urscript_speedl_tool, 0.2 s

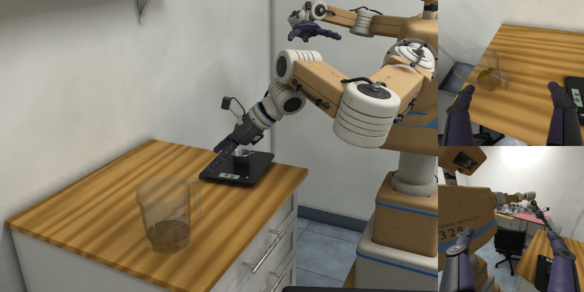R 283 249 1413, 3 7 -100, -100 -3 -3, 126, tips 0 -74 146, 0 74 147. L -38 438 946, -72 68 14, 21 2 98, 126, tips 0 74 146, 0 -74 147. Camera 612, -2 39 92, 100 5 0

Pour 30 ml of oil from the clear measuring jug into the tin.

speedl(in_tool([0.000, 0.000, 0.000, 0.00, 0.00, 0.00]), a=5) # right
rq_move(0) # right
set_thumb([0.000, 0.000, 0.000]) # right
set_index([0.000, 0.000, 0.000]) # right
speedl(in_tool([0.034, -0.220, 0.011, 0.21, 0.20, -0.24]), a=5) # left
rq_move(0) # left
set_thumb([0.000, 0.000, 0.000]) # left
set_index([0.000, 0.000, 0.000]) # left
